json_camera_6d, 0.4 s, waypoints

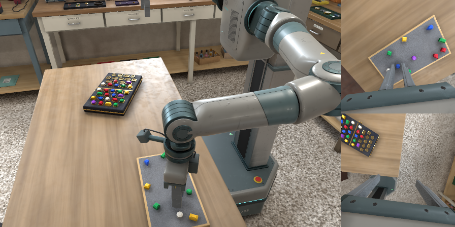R -121 -498 1272, 0 80 60, -21 -59 78, 128. L 19 222 697, 0 80 61, 18 -60 78, 24. Base. Camera 629, 0 -80 -60
{"right": {"position": [-0.121, -0.498, 1.272], "rotation": [-0.978, 0.127, -0.166, -0.208, -0.590, 0.780], "gripper": 0.128}, "left": {"position": [0.019, 0.222, 0.697], "rotation": [-0.984, -0.108, 0.140, 0.177, -0.596, 0.783], "gripper": 0.024}, "base": [0.000, 0.000, 0.000]}

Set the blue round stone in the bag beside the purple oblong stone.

{"right": {"position": [-0.121, -0.498, 1.272], "rotation": [-0.978, 0.127, -0.165, -0.208, -0.589, 0.781], "gripper": 0.128}, "left": {"position": [0.019, 0.227, 0.701], "rotation": [-0.984, -0.107, 0.141, 0.177, -0.591, 0.787], "gripper": 0.000}, "base": [0.000, 0.000, 0.000]}
